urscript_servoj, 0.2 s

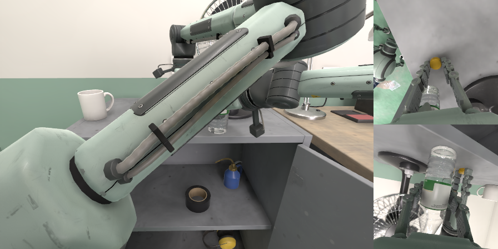R joints 114 0 -101 90 -125 27 -114, 550 341 984, 44 81 -38, -88 48 0, 57. L joints 123 -19 103 92 59 88 66, 503 432 921, 0 0 -100, 71 71 0, 30. Torso joints 229. Head 44 23. Camera 135 64 1125, 66 64 -39, 69 -72 0
servoj([1.9893, -0.0073, -1.7561, 1.5685, -2.1800, 0.4634, -1.9859]) # right
rq_move(129) # right
servoj([2.1424, -0.3266, 1.7936, 1.5981, 1.0327, 1.5414, 1.1528]) # left
rq_move(188) # left
set_torso([0.229])
set_head([0.7679, 0.4026])

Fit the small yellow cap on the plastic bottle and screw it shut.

servoj([1.9893, -0.0078, -1.7567, 1.5682, -2.1791, 0.4630, -1.9860]) # right
rq_move(143) # right
rq_move(209) # left
